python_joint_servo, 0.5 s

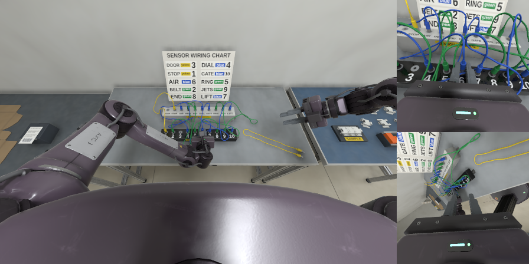R joints 74 91 -81 98 -60 37 -36, 446 -367 250, 22 65 -73, -54 -54 -64, 28. L joints 68 6 -136 90 27 -83 -71, 492 -24 70, 91 0 -42, 0 -100 0, 13. Torso joints 874. Base. Head 0 60. Camera 121 -3 708, 50 0 -87, 0 -100 0
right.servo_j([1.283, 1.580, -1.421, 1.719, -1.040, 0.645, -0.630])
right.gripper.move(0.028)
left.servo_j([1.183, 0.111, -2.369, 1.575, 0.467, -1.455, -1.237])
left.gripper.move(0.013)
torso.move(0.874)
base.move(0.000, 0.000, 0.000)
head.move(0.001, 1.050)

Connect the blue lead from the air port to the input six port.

right.servo_j([1.283, 1.573, -1.421, 1.711, -1.044, 0.645, -0.631])
left.servo_j([1.152, 0.093, -2.382, 1.524, 0.465, -1.436, -1.220])
left.gripper.move(0.000)
head.move(-0.001, 1.050)
